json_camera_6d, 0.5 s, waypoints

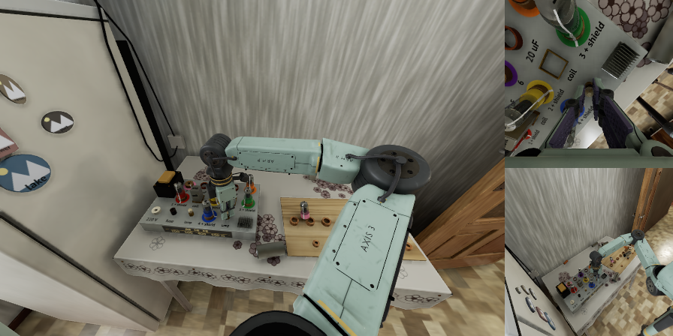R -89 149 579, 0 79 62, 46 55 -70, 12. Base. Head 20 38. Camera 565, 0 -79 -62
{"arm": {"position": [-0.089, 0.149, 0.579], "rotation": [0.887, -0.285, 0.364, 0.462, 0.546, -0.699], "gripper": 0.012}, "base": [0.000, 0.000, 0.000], "head": [0.350, 0.663]}

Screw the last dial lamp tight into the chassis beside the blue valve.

{"arm": {"position": [-0.089, 0.149, 0.580], "rotation": [0.989, -0.091, 0.121, 0.151, 0.608, -0.780], "gripper": 0.008}, "base": [0.000, 0.000, 0.000], "head": [0.351, 0.663]}
